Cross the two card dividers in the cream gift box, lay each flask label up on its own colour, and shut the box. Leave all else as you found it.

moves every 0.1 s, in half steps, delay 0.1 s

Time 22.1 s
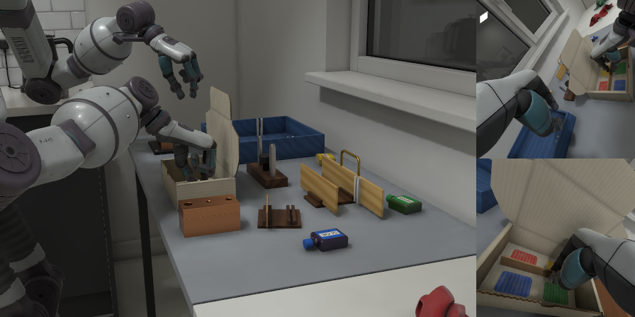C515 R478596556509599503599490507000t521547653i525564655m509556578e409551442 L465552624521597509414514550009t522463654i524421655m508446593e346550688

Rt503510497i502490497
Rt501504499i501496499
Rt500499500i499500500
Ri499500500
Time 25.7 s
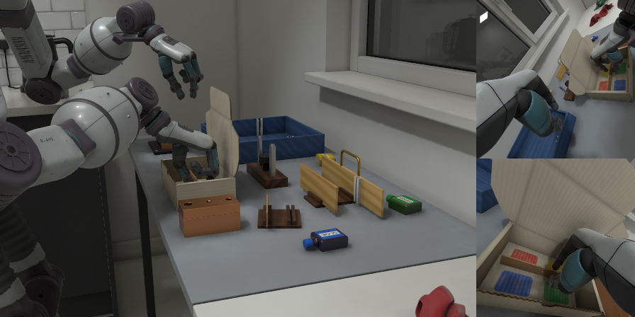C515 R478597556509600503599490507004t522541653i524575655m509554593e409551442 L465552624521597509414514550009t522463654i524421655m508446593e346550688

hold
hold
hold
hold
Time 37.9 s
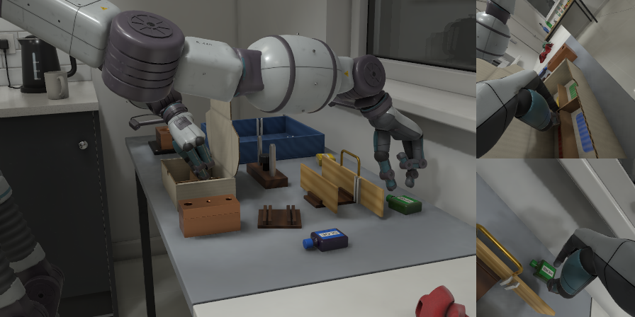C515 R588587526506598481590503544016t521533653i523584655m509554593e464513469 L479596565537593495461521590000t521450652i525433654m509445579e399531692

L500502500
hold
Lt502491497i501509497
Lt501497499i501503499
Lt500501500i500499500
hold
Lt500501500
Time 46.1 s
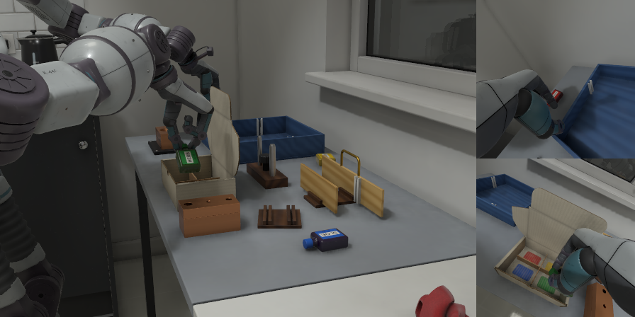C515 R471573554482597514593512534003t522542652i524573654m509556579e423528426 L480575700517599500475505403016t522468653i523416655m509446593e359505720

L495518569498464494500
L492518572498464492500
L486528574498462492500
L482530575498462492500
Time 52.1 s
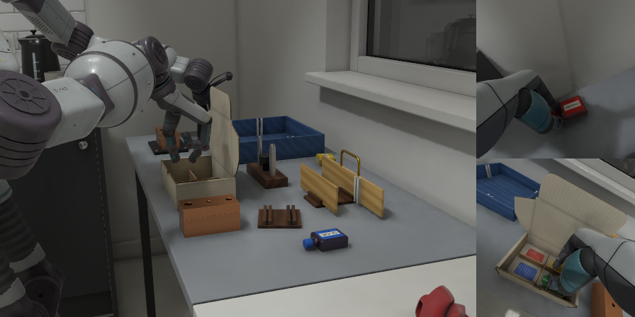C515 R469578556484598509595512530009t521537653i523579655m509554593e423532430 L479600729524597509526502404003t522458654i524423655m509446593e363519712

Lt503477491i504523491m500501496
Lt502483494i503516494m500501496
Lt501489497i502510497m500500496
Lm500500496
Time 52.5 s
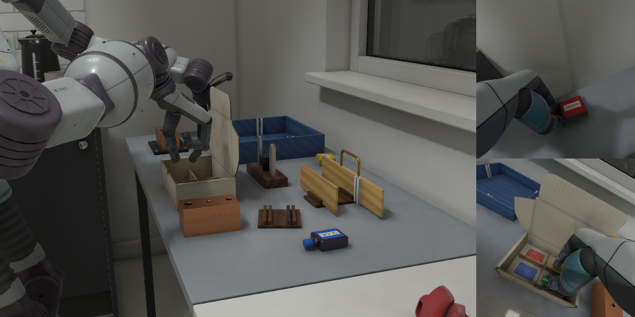C515 R470578556484598509595512530009t521537653i523579655m509554593e423532430 L479601729524597509526502404001t522457653i524424654m509446588e363519712

Lm500500496
Li501511497m500500496
R502496491500506500500t500497500i499503500 L500490500
R504490474502516499500t500495500i499505500 L500474500m500500496
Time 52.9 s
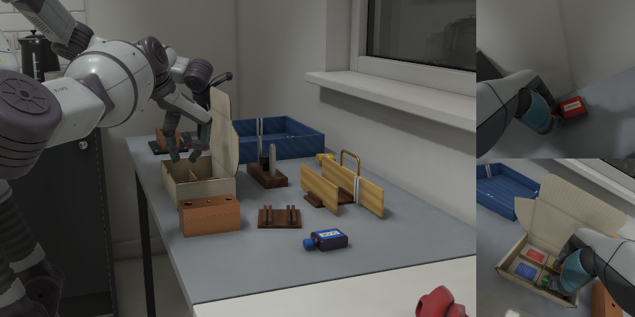C515 R470578555484598510595512528010t521537653i523579655m509554593e423532430 L479600729524597509526502404002t521457653i524424655m509446583e363519713

R505486457503526497500 L499450498
R509486448503534497500 L501430496500502500500m500499497e497464519
R516488442503536497500i500501500 L503416479505508503500t502486496i502514496e499462521
R522492441501538498500e478486473 L507412455512516505500t503483494i503516494m500499498e506470515
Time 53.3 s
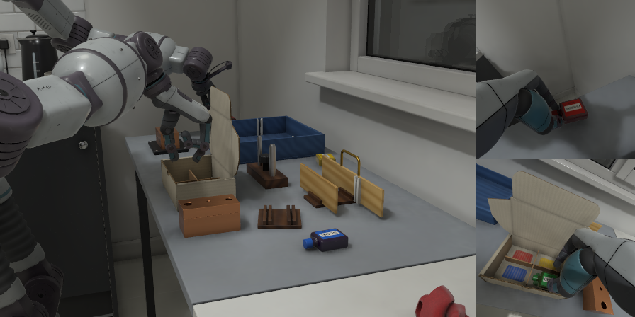C515 R472575545489598516599510507016t521533653i523583655m509554593e417530424 L479586727524597510524504403002t521457653i524424655m509445580e362513716

R527496439501538498500 L508420430517522508500t503480493i503519493m500499499e512484507
R535496437501536496500 L511428416523526508500t504478492i504521492e519492501
R542502433501536496500 L507444409525528508500t504475491i504524491
R553500432501538496500 L506450405524530506500t504474490i504525490
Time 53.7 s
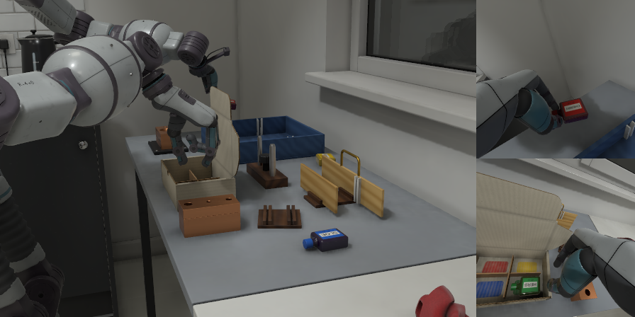C515 R480574532496598519598508480016t521532653i523584655m509554593e413527419 L481571711521596520505519402002t521457653i525425654m509444579e365511717

R560506430501538496500 L502458404524530504500
R570508428501536496500 L500464405523530502500
R574510427500536494500e500494494 L495470404523530502500e517510493
R576512428498536494500e506496500 L491472401523532500500e517508493
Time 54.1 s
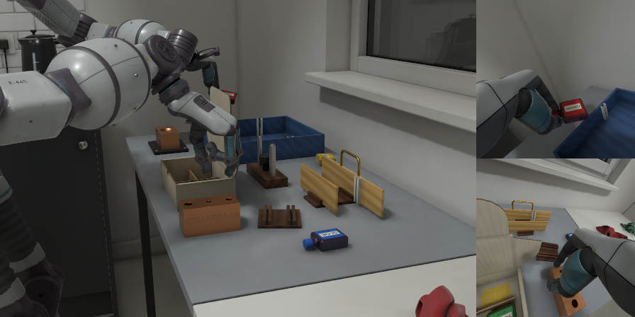C515 R494576516504598521589506454016t521532653i523584655m509554593e411525416 L481563692525592532484536408002t521456653i524425654m509444579e369513715

R575516431498538494500e508504506 L484476399522532498500e512514491
R572514434498538494500 L477480396522530496500e509518487
R564516436498536494500 L468488395522530496500e509524485
R560514437498536494500 L460492395519530495500e504526484
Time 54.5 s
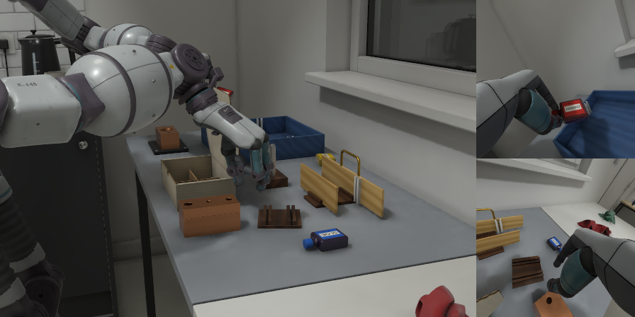C515 R510579502513597518573503432016t521532653i523584655m509554593e413526418 L477557670535585540465551422002t521456653i524425654m509444579e372517712

R554518438498538494500 L452502395517528495500e500530485
R551514441498538494500 L446504398515526494500e499532482
R547514444497536495500 L443510401511524495500e485548473
R544518445497536495500 L441518402508524498500e461570461
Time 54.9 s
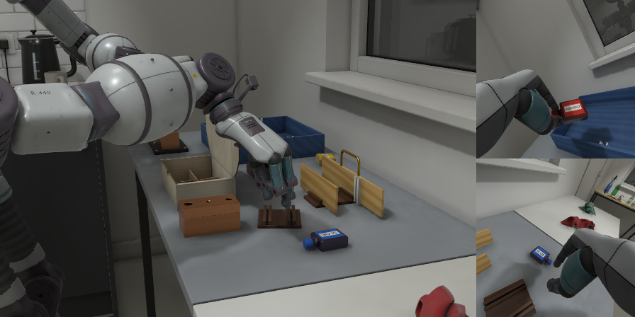C515 R521582488520597513552501415016t521532653i523584655m509554593e415529422 L466557649546578542453561436002t520456653i524425654m509444579e371524708

R537522453497534497500 L439524402506524498500e439584450
R531522461497530497500 L442524404504524499500e425586441
R520518474497520497500 L449524402504524501500t506475490e421582434
L459526399503526503500e436566438
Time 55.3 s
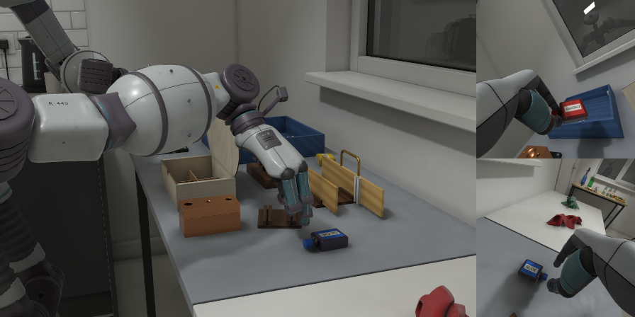C515 R528587480524597508533499406016t521532653i523584655m509554593e418533427 L455562627552577536443563448002t521456653i524425654m509444579e357542696

L477524396500530506500e473546453
L497522395499534511500e508532467
L521518397499536513500e534522472
L538514401500538515500e550516477
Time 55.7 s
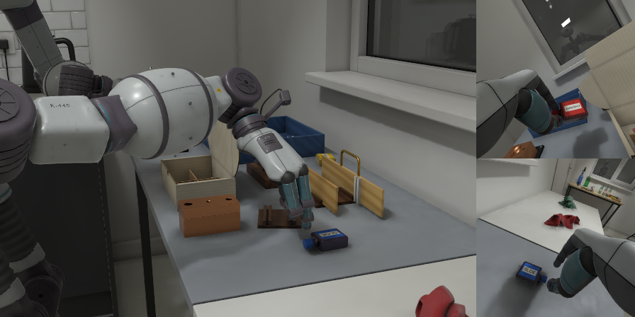C515 R528587479525597507533498405016t521532653i523584655m509554593e418533427 L453566605554580524428559463002t521456652i524425654m509444579e357551687

L550514408498538515500e561510480
L560516412498538517500e568506482
L559520427500532515500e564502483
L550528446499526511500e549498489
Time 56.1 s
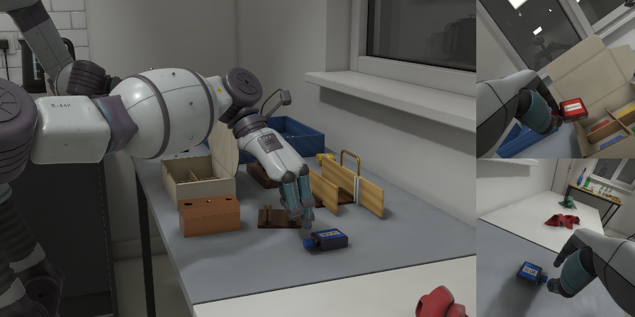C515 R528587479525597507533498405016t521532653i523584655m509554593e418533427 L465570586550586512416551483002t521456652i524425654m509444579e370553681

L531528467498516507500e529496499
L513514488499508504500e511494503
Le503494505
hold
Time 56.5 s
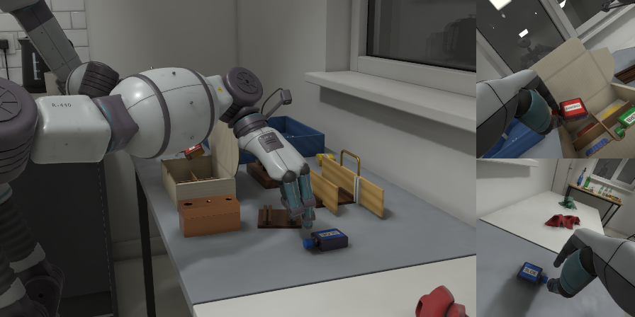C515 R528587479525597507533498405016t521532653i523584655m509554593e418533427 L469573582547588509413548490002t521456652i524425654m509444579e374553680

hold
L502498499498500499500
hold
R502500499
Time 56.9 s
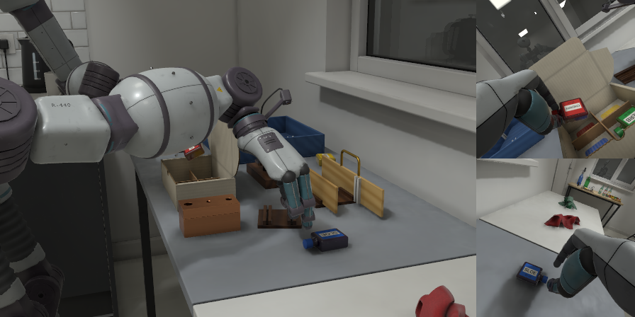C515 R528587479525597507533498405016t521532653i523584655m509554593e418533427 L469573581548588508413548489002t521456652i524425654m509444579e374553681

hold
hold
hold
L509514504492496500500
L518530506482492501500
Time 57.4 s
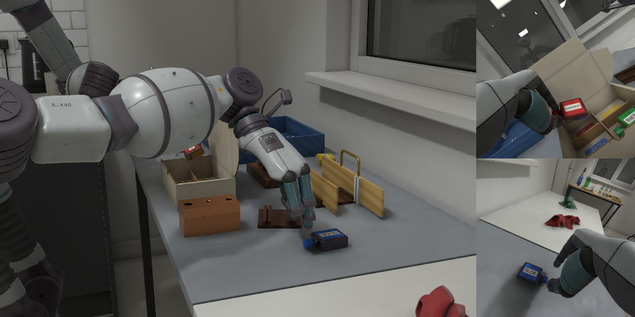C515 R528587479525597507533498405016t521532653i523584655m509554593e418533427 L469573581548588507413548489002t521456652i524425654m509444579e373553681

L520540507482492501500
L520540507487494499500
L518540506e496500501
L516538504e501498502
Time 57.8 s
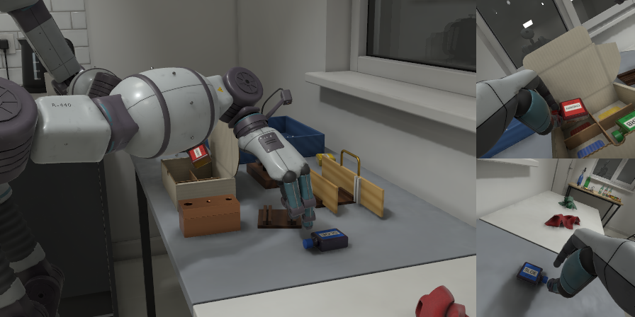C515 R528587479525597507533498405016t521532653i523584655m509554593e418533427 L473582583547588500414546479002t521456652i524425654m509444579e371554680

L512534505
L507530502
L504524501
L504520499
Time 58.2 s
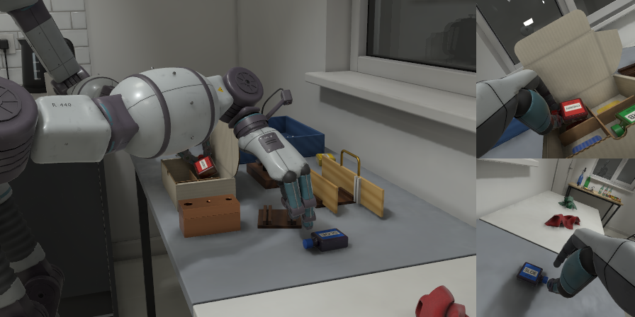C515 R528587479525597507533498405016t521532653i523584655m509554593e418533427 L475589583547588500414546479002t521456652i524425654m509444579e370554680

L502512499
hold
hold
Lt504481494i503519493
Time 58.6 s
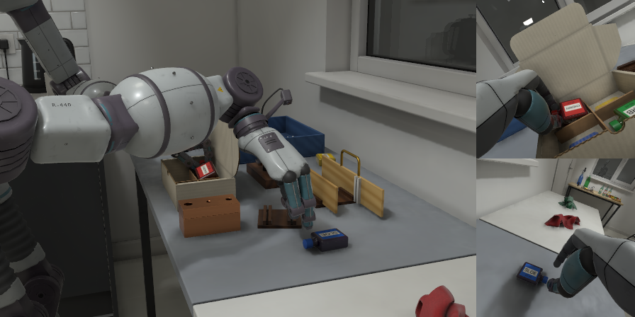C515 R528587479525597507533498405016t521532653i523584655m509554593e418533427 L476591583547588500414546479002t521456652i524425654m509444579e370555679

Lt501493498i501507498
Lt500501500i500499500
hold
Li500499500
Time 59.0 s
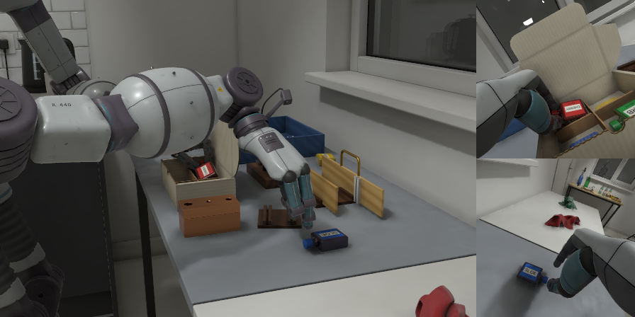C515 R528587479525597507533498405016t521532653i523584655m509554593e418533427 L476591583547588500414546479004t521458653i524423655m509444579e370555679

Lt501500500
R502504499 L498498501t501501500
R509522502 L498488501
R518540504 L496476499m500500501
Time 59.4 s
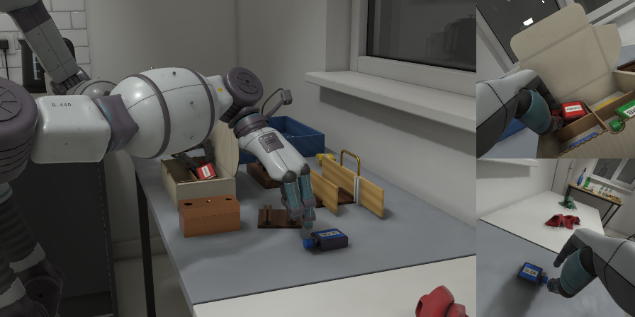C515 R529588479525597507533498405016t521532653i523584655m509554593e418534428 L475591583547588500414546479005t522459653i524422655m509444579e370554680

R518548506 L491464496t500502500i500499500m500499504e508494506
R514544505 L486456495t500503500m500501508e508494506
R509538504 L480454495m500504507e503498505
R504530499 L478462493m500501507e499500502
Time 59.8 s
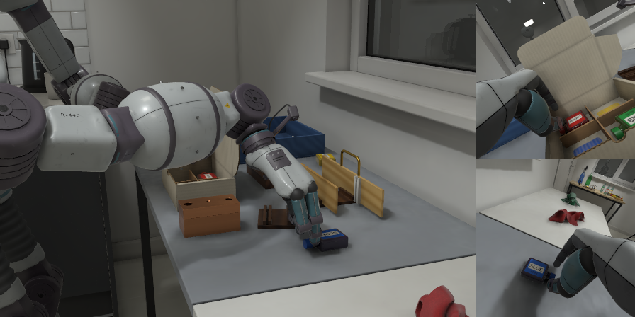C515 R532597480525597507533498405016t521532653i523584655m509554593e419537432 L473583583547588500414546479008t522462653i524422655m509445585e371554681

R500514500 L486478495m500498504
R500502500 Lm500498504
L500502500
hold
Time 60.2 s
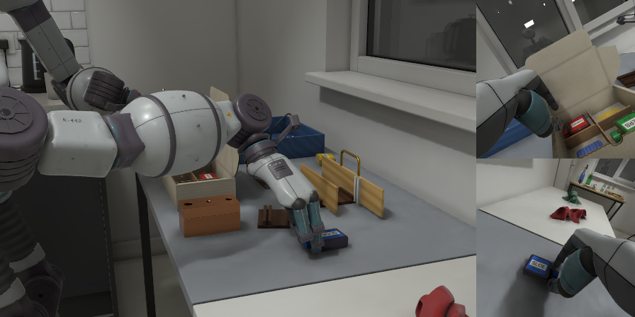C515 R532600480525597507533498405016t521533653i523584655m509554593e419538433 L471579582547588500414546479009t522462653i524421655m509445591e370554680

Rt500502500i500498500 Lm500501502
Rt501505500i501495500 L500500500
hold
Rt500505500i500495500
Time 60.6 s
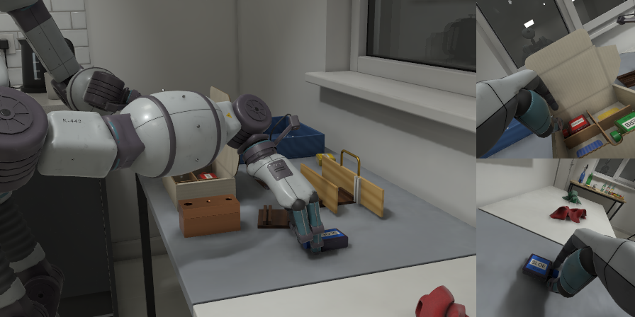C515 R532600480525597507533498406012t521535653i523580655m509554593e419538433 L471579582547588500414546479008t522462653i524421655m509446593e370554680

Rt500504500i500495500
Rt500505500i501495500
Rt500505500i501495500
Rt500501500i500499500
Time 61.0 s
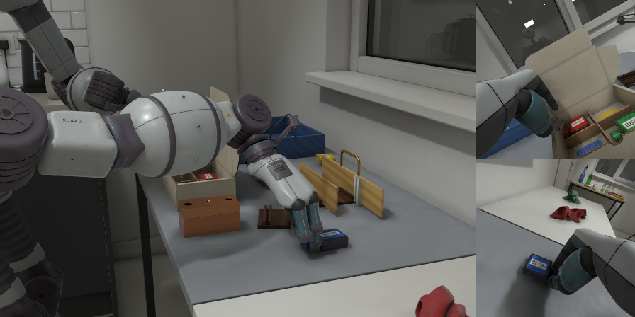C515 R532600480525597507533498405005t522539654i524575655m509554593e419538433 L471579582547588500414546479008t522462653i524421655m509446593e370554680

Rt500511496i501489496m500500498
Rt501521493i503479492m500499496
Rt503528490i505474489
Rt503527490m500500496
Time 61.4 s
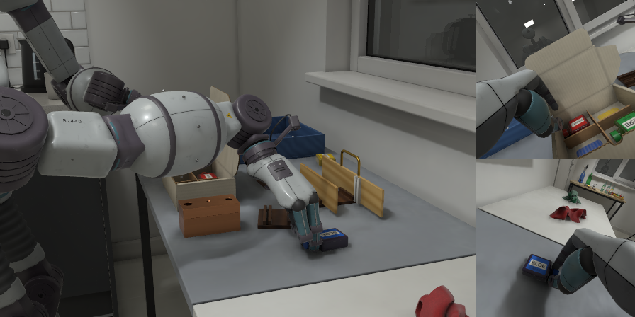C515 R532600480525597507533498405002t521541653i524573655m509553590e419538433 L471579582547588500414546479008t522462653i524421655m509446593e370554680

Rt503524491i504476490m500500496
Rt502517495i500482494m500500496
Rt503511497i500488496m500500496
Ri501488496m500500496
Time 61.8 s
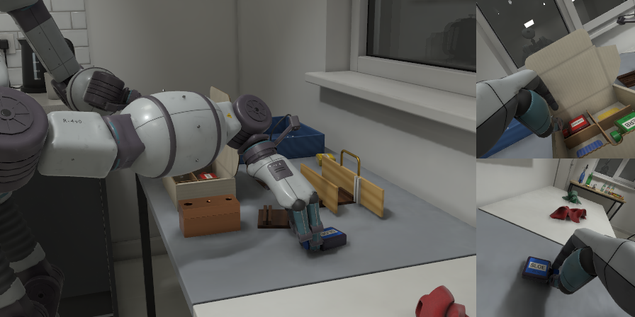C515 R532600480525597507533498405002t520541653i524574655m509554584e419538433 L471579582547588500414546479008t522462653i524421655m509446593e370554680

Rm500500496
R500504500m500500497
hold
Rt504513496i502486495m500501498
